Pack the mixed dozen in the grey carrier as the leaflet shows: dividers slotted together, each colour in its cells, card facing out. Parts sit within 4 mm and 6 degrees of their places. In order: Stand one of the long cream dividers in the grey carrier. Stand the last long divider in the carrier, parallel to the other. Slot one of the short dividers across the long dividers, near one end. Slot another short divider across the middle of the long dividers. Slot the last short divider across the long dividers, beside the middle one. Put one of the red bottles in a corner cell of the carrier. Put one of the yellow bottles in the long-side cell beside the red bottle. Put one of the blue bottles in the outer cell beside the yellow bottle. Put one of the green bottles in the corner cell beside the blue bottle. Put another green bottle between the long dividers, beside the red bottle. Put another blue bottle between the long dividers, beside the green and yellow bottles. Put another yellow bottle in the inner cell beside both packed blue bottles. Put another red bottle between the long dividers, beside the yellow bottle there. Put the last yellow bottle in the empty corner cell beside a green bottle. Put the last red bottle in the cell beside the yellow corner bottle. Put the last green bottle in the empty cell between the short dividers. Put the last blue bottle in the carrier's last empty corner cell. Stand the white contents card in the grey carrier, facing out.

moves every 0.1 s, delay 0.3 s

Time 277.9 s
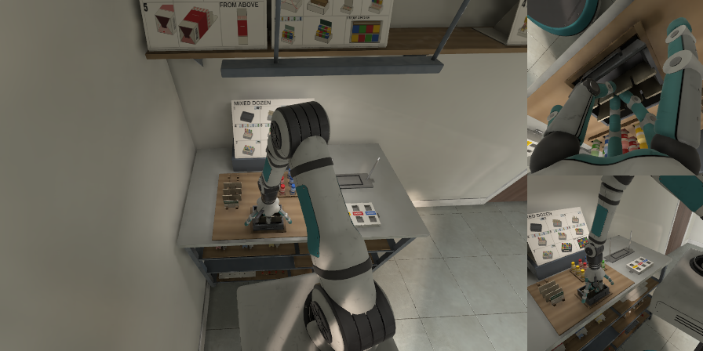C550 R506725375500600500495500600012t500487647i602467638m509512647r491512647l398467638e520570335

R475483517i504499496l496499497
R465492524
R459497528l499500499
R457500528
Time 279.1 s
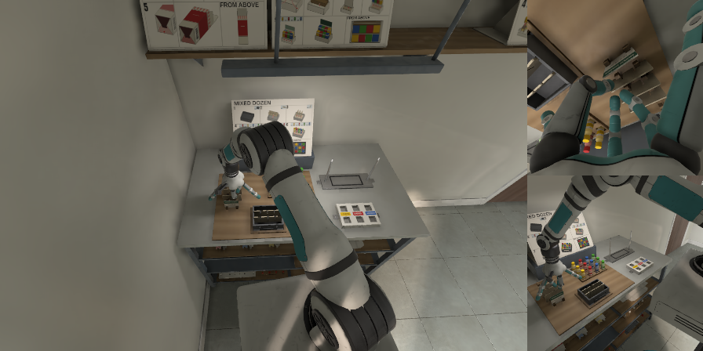C550 R464719404500600500495500600015t500485647i612464629m509512646r491513647l388464630e502588338

hold
R501499499500500500500
hold
hold
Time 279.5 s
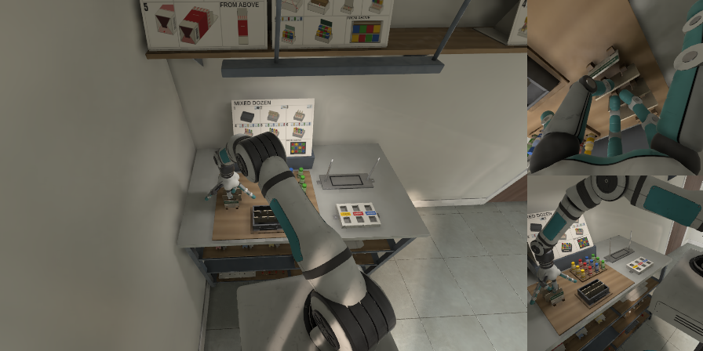C550 R461724406500600500495500600015t500485647i612464629m509512646r491513647l388464630e500593339

R501504499
R502509499t500502500m499499500r501498500l499500499
R502508500t500505500m497496500r503496500
R501504500t500505500
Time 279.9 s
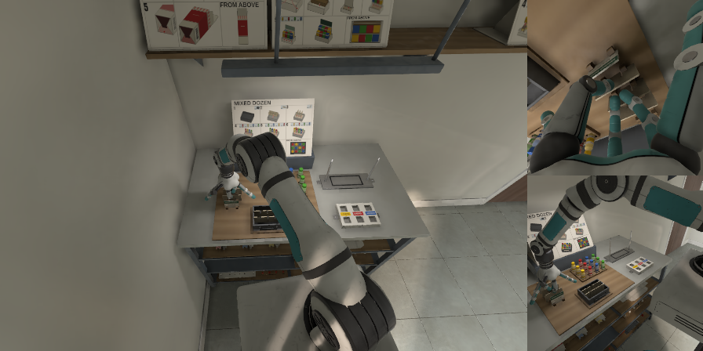C550 R461724406500600500495500600015t500485647i612464629m509512646r491513647l388464630e500594339

Rt500505500m497496500r504495500
Rt500505500m497495500r504495500
R501499499t500505500m496495500r505494501
Rt500500499m495494501r505495501
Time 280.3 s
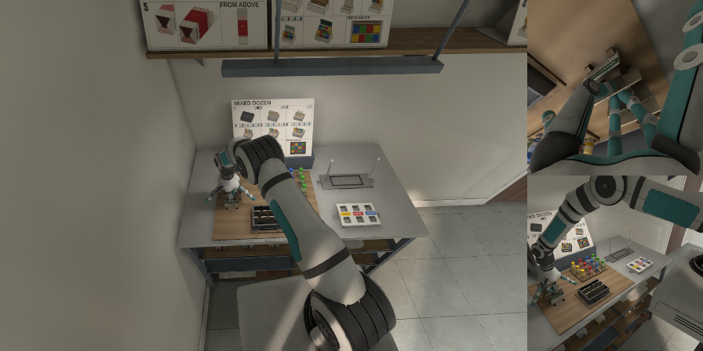C550 R461727406500600500495500600006t500490647i612464629m507509647r493509647l389464631e500596340

Rt500504497i500500501m497497497r504496496l499499498
Rt500506496i497501503m496496494r505495493l501500501
Ri494502505m496497494l503501503
Rt500505497i494502505r504496495l503501503
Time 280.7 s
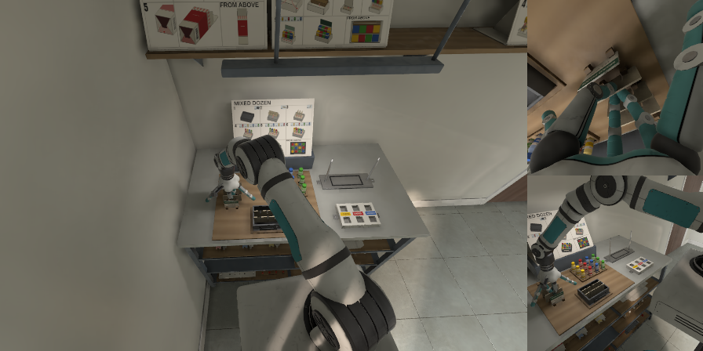C550 R461727406500600500495500600002t500490647i612464629m507506650r494506651l390464632e500596340

Rt500504498i494502505m496496497l503501503
R502498499i494502505r504495497
Rt500503499i494502504l502501501
R501498500i495502504
